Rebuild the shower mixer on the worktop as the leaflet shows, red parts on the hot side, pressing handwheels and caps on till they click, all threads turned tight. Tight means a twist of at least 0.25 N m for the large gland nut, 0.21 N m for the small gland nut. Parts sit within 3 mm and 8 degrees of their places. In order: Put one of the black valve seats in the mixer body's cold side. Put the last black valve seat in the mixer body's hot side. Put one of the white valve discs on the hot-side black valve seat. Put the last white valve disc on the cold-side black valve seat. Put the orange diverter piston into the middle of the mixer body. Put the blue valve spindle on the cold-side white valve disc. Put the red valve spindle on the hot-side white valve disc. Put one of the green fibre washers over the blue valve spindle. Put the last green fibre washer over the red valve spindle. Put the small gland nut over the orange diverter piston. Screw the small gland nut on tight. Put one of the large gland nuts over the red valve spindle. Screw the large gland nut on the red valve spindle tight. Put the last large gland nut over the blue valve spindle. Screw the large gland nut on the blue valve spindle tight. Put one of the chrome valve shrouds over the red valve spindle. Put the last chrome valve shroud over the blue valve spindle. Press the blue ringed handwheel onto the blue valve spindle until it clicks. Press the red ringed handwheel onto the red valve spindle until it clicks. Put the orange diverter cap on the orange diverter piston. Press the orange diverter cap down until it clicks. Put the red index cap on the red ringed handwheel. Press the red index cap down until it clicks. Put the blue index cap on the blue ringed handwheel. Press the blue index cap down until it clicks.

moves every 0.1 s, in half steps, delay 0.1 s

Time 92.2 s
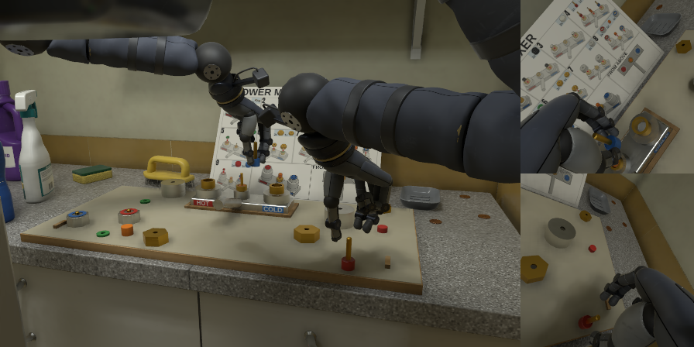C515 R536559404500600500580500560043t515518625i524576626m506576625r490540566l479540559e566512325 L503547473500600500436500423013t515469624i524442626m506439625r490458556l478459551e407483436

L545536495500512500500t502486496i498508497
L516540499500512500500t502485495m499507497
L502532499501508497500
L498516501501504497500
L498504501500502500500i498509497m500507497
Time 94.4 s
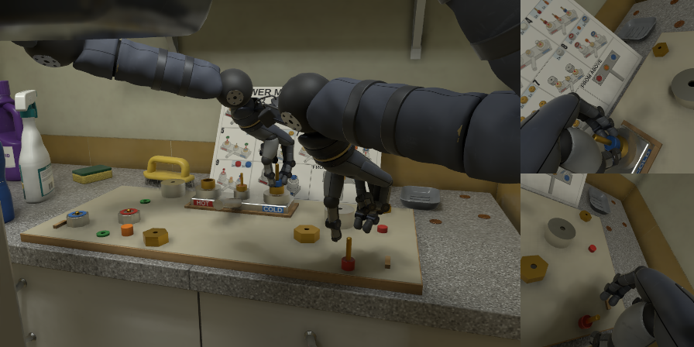C515 R536559404500600500580500560043t515518625i524576626m506576625r490540566l479540559e566512325 L512559472500600500429500430014t515470625i524442625m506439625r490457556l478459551e420487432

L498502501t500503500i500495500m500495500
L498492501t500505500i500487500m500494500r500500503l500500503
L500484500t500504500i500491500m500494501r500501504l500501503
L500486500t500502500i500495500r500502507l501502506
hold
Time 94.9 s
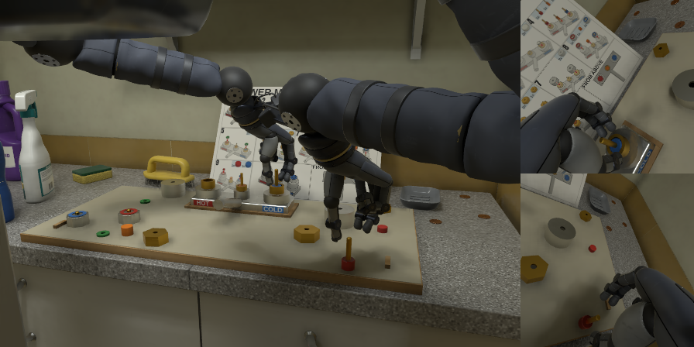C515 R536559404500600500580500560043t515518625i524576626m506576625r490540566l479540559e566512325 L512558472500600500429500430029t515475625i524431625m506432625r490458559l478459553e420487433

Li500501500r500499503l500500503
Lr500500502l500500502
L500500500
Lt500504501i499495502m500504497
Lt500514502i497483503m499517486
Lt500526500i495473500m499524469r500500501
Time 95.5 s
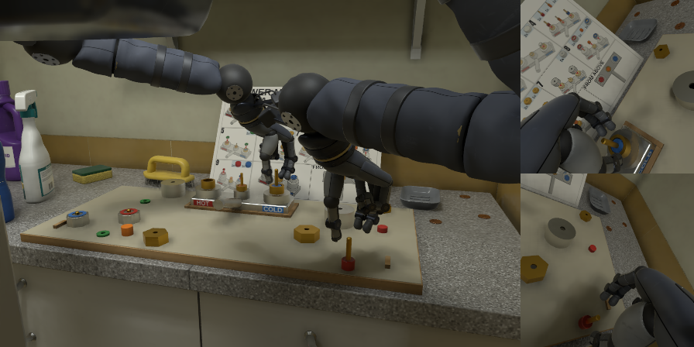C515 R536559404500600500580500560043t515518625i524576626m506576625r490540566l479540559e566512325 L511557472500600500429500430031t515477625i524429626m506431625r490459565l478461559e419487433

Lt501530498i494472497m501520461r500501501
Lt500522497i494481496m501507470l500500501
Lm501502485
Lm500501494
Lt500501500m500500495
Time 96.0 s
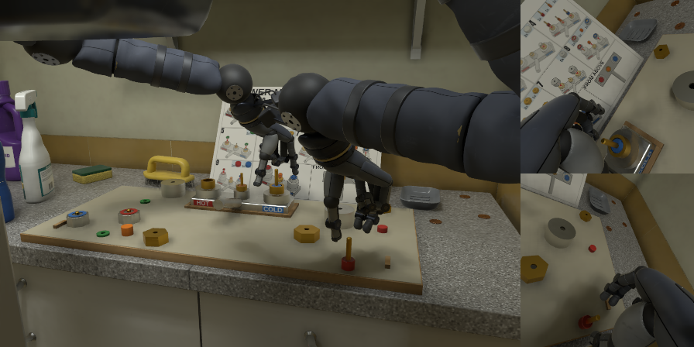C515 R536559404500600500580500560043t515518625i524576626m506576625r490540566l479540559e566512325 L511557472500600500429500430071t515511623i515395624m506456579r490460566l478461560e419487433

R500502500t500505500i500495500m500496501 L500498500t500497501i500504501
R500508500t500506500i500494500m500495501 L500486500t500489501i500512501
R499518498t500506500i500494500m500495500 L496470499t500487501i500512501
R499532498t500505500i500493500m500494500e497500499 L481458494t500489500i500509498
R498544501t500505500i500494500m500494500e496502499 L464456487500502500500t500492496i500510489
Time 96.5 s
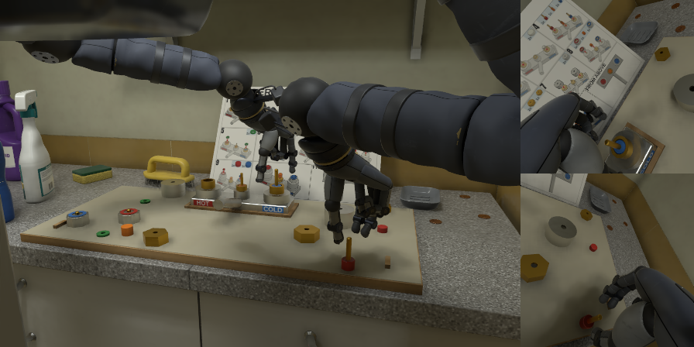C515 R536561404500600500580500560032t515523625i524570626m506571626r490540566l479540559e566512324 L511554472500600500429500430055t515502625i515407626m506456575r490460566l478461560e418485434

R498544501t500505500i500493500m500494500 L442474480500504500500t501490489i501512482e431484513
R497538499t500506499i500493499m500494499 L423498473t501489483i501510485e417494505
R500524500t500505499i500493499m500494499 L416512470498502501500t501490486i501509493
R500512500t500505500i500496500m500494500 L418518469498504501500t501489493i501503499
Rt500499500i499500500m500495500 L419520468t500497498i501505500
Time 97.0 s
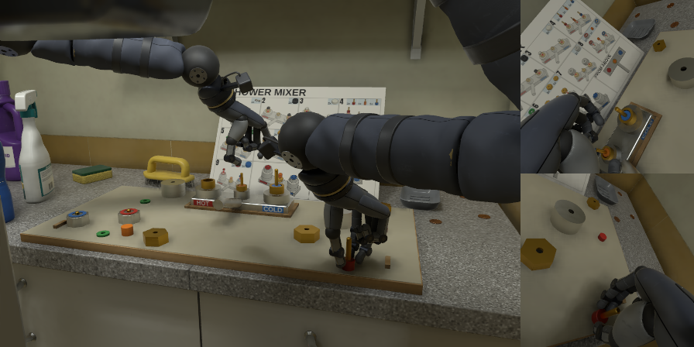C515 R536571404500600500580500560016t515530624i524560625m506562625r490540566l479540559e564513324 L495549466500600501427500431029t516485609i516425608m506456575r490460566l478461560e399483436

R499504498t500505499i499498499m500499499r500500499 L420518470500502500500t500496499i500503500
Rt501511497i499495498m500497498r500500497l500500498 L420518470500502500500
Rt501516495i499492497m500496497 L418518469500504500500t500499499i500502499m500500499l501500499e422492476
R500500500t501514495m499495497r500500497l501500497 L418518469i500500499m500500499l501500500
R500498500t501512497i499492498m499494498r500500497 L418518471498502501500t500501500i500502499
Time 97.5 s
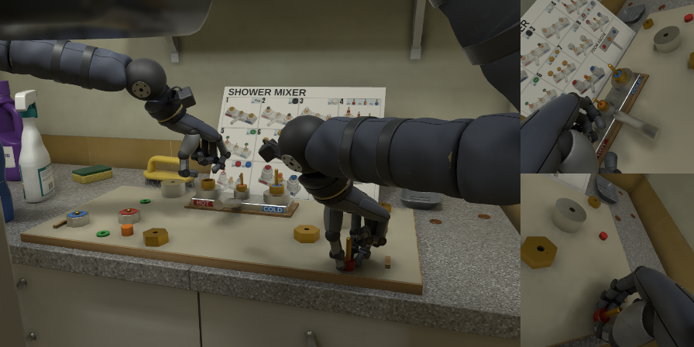C515 R536572404500600500580500560014t515531624i524560625m507560625r490540564l479540558e564513324 L472554457500600501425501433020t516478606i517429608m506456574r490460566l479461560e377484429

R501488502500498500500t501509498i499494499m500495499r500500497l501500498 L420518470498504501500t500497500i500504499m500500498r500499498l500500498
R499476503500492500500r500500497l500500498 L420518470t500499500i500501500m500500501r500499500l500501500
R493458511500484500500t501510497r500500497l500500498 L418518469500502500500t500499500i499498501m500500501r500500501l500500501
R484446522500476500500l500500498 L418518469500502500500l500500501
R463454546500472500500 L418518471500504500500i500498501
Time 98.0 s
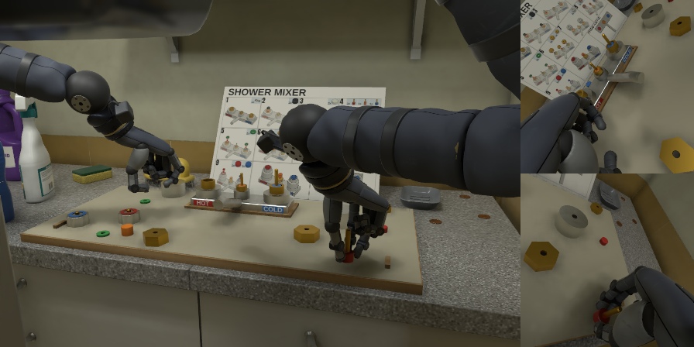C515 R535567405500600500576500565014t515531624i524559626m506560625r490540560l479540554e566512325 L450559449500600501424500435018t516477606i517431607m506456574r490459566l479461559e357481419

R444468570500472500500i498494498r500501498l500501498e483518567 L421522472i500499500e449472460
R433482584498472501500 L428538474498502501500
R433488588501472502500 L440550480498502501500
R432490586501472502500t502510497r499501499l500501499 L462554488500504500500
R432490585500472500500t502512497m500495498 L485546493
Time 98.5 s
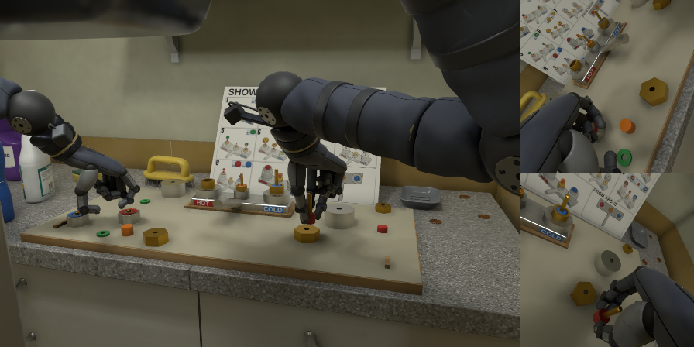C515 R521559423500600500556500583014t515531624i524559626m506560625r491540557l479541552e561516342 L430568442500600500422500437019t516477606i517429608m506456574r490460566l479461560e345477408

R432492586500472500500t502513496i499493497m499494497r500502499 L497532497
R432492586501472502500t501515496i499492497e462498581 L500516500
R432490586503472501500e462490581 L501506502
R432490586503472501500r499501500e459486577
R432490585501472502500
